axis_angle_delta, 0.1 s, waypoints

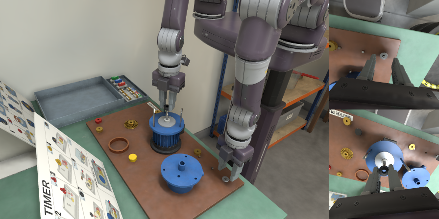R 389 6 194, 0 -1 -100, -47 88 -1, 23. L 325 256 66, 1 0 -100, 0 100 0, 40. Base. Camera 784 547 639, -48 -67 -57, -83 56 3

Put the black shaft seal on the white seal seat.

right position: -0.1 0.1 -0.7; gripper: 0.0
left position: 0.1 -0.1 0.0; rotation: -0.24 0.97 -0.02 0.4
base: 0.0 0.0 0.0
